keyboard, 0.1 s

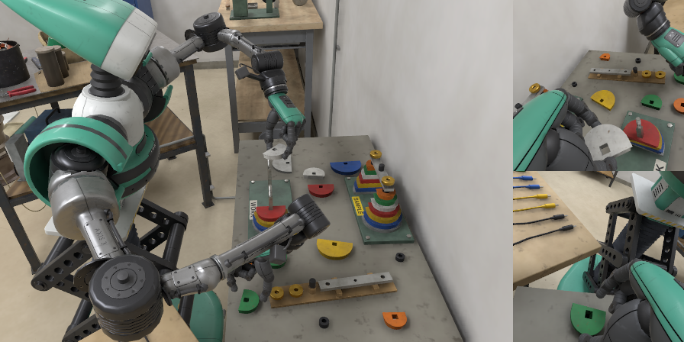R -48 667 554, -9 98 -18, -92 -1 40, 32, tips 15 14 124, 15 79 125, 6 43 75, -10 40 66, -21 39 59. L 28 523 862, -23 95 -23, -71 -1 71, 22, tips 16 -21 124, 15 -71 125, 7 -45 63, -10 -42 56, -22 -42 51. Base. Camera 1531, -3 56 83, 100 5 0

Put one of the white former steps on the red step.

R> x1 L> a5 f1 s16 e8 x15
